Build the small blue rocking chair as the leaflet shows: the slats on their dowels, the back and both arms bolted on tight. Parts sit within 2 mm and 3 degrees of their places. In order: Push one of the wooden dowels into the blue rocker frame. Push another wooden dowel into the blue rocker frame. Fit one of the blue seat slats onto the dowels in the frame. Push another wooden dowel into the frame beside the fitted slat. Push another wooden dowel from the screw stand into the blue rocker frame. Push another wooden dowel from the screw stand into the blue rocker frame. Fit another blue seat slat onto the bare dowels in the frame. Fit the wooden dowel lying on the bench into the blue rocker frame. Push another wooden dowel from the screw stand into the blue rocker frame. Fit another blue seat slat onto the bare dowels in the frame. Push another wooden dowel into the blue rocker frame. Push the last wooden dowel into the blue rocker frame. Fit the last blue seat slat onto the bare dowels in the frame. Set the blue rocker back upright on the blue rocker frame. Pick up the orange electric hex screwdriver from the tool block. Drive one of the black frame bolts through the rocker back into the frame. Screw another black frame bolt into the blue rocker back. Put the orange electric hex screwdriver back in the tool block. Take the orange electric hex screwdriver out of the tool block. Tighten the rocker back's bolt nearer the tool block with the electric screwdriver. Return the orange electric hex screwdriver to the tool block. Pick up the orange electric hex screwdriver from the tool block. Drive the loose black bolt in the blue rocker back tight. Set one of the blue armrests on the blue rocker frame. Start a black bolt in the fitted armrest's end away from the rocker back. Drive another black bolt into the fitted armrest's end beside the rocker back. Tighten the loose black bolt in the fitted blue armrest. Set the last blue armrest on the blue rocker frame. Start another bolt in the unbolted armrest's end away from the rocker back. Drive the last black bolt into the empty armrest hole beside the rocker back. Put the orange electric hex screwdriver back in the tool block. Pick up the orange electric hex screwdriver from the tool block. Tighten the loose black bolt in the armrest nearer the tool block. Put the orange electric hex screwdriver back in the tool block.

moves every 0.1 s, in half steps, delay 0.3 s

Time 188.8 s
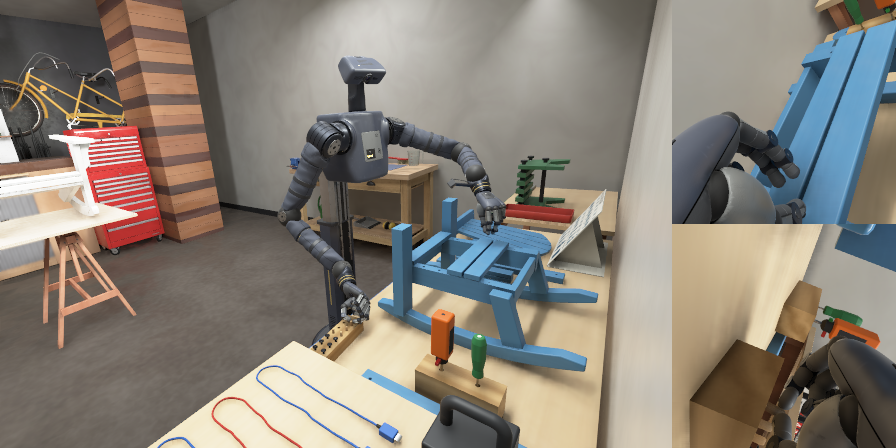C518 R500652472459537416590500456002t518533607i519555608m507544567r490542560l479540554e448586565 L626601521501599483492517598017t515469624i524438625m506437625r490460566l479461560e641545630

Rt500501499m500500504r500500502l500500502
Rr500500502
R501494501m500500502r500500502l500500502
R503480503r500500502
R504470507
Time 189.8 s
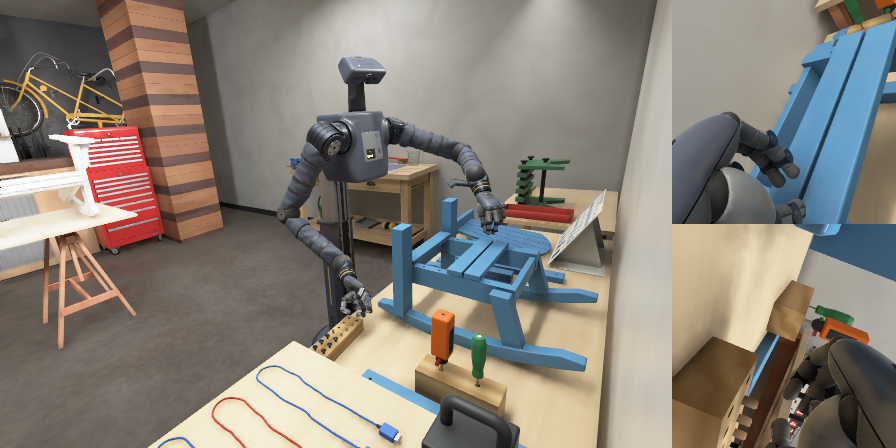C518 R502645475460537416590500456009t517530606i518564608m507544574r490541565l479539559e446585569 L626601521501599483492517598017t515469624i524438625m506437625r490460566l479461560e641545630

hold
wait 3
R501500499
hold
hold
hold
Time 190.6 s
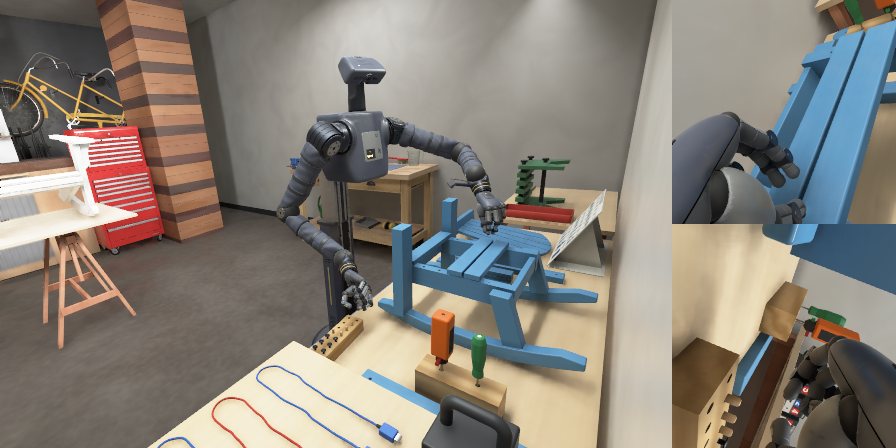C518 R503643476459537416590500456009t517530606i518564608m507544574r490540566l479539559e446584571 L626601521501599483492517598017t515469624i524438625m506437625r490460566l479461560e641545630

Rt500499501i500501502
Rt501493509i499510511m499501511
Rt501478517i501524518m498510532
Rt499465516i504535514m499539547
Rt499469509i504529506m500559539
Rt498479501i505515500m501547519
Rt498490498i504507499m501527503
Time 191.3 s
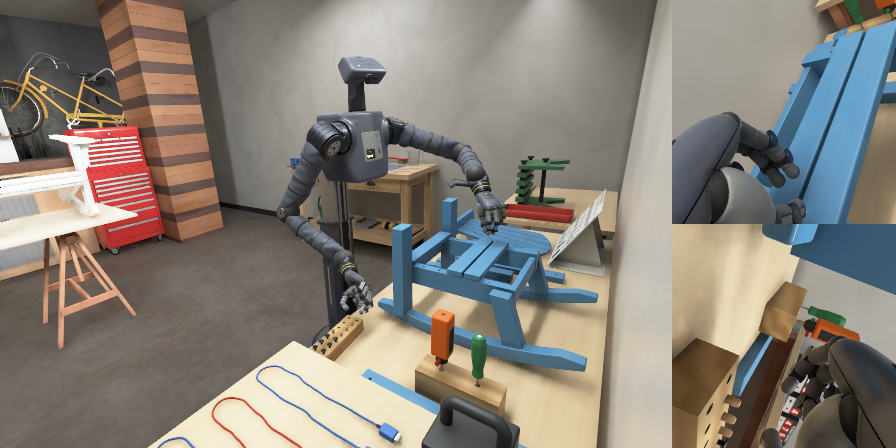C518 R503643476459537416590500456045t518510623i518588625m505553606r490540566l479539559e446584571 L626601521501599483492517598017t515469624i524438625m506437625r490460566l479461560e641545630

Rm501511499
hold
hold
hold
hold
